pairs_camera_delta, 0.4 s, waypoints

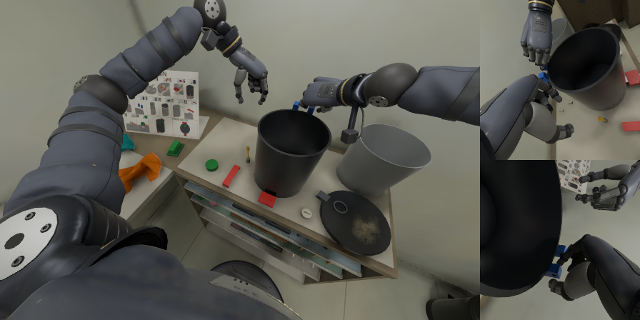R 230 -165 508, 29 -4 96, -90 -36 26, 15, tips 15 26 124, 15 68 125, 7 43 72, -10 41 63, -21 39 58. L 33 -185 493, -1 63 78, -99 -10 7, 28, tips 15 -17 125, 15 -77 125, 7 -43 74, -10 -40 66, -21 -39 59. Base. Camera 546, 0 -63 -77

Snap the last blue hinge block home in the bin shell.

R: position x=-6 y=-19 z=-15 rotation rx=-8.0 ry=-2.6 rz=+2.2 grip=+23 thumb thumb_x=+0 thumb_y=-16 thumb_z=+0 index index_x=+0 index_y=+15 index_z=+0 middle middle_x=+0 middle_y=+0 middle_z=+1 ring ring_x=+0 ring_y=-1 ring_z=+2 little little_x=+0 little_y=+0 little_z=+1 | L: position x=+0 y=+0 z=+0 thumb thumb_x=+0 thumb_y=+0 thumb_z=+0 middle middle_x=+0 middle_y=+0 middle_z=+0 ring ring_x=+0 ring_y=-1 ring_z=-1 little little_x=+0 little_y=+0 little_z=-1 | base forward=+0 left=+0 turn_left=+0.0
